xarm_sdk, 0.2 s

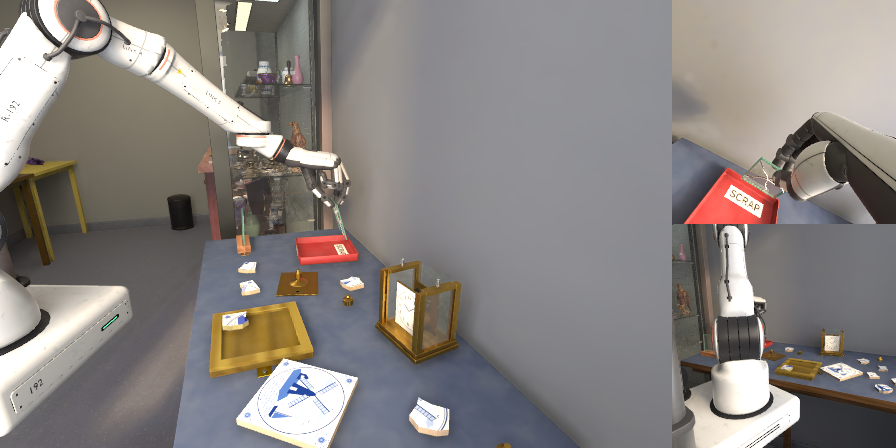R 583 552 162, 33 10 -94, 91 21 34, 0, tips 21 55 176, 33 75 178, 9 75 177, -14 60 80, -31 60 73. Base. Camera 627 -439 398, -4 95 -30, 100 4 -1
arm.set_servo_cartesian([583.4, 552.2, 162.3, 159.9, -1.5, 103.6])
arm.set_gripper_position(0)
arm.move_thumb(21.4, 55.3, 176.1)
arm.move_index(33.5, 74.7, 178.0)
arm.move_middle(8.6, 75.0, 177.4)
arm.move_ring(-14.0, 60.0, 79.8)
arm.move_little(-31.1, 59.6, 72.5)
base.move(0.0, 0.0, 0.0)

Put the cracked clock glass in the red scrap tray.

arm.set_servo_cartesian([582.1, 554.6, 144.6, 159.3, -1.5, 103.1])
arm.set_gripper_position(1)
arm.move_thumb(22.5, 68.6, 171.7)
arm.move_index(31.7, 67.5, 175.3)
arm.move_middle(8.6, 69.0, 175.4)
arm.move_ring(-14.1, 60.3, 79.4)
arm.move_little(-30.5, 59.6, 72.5)
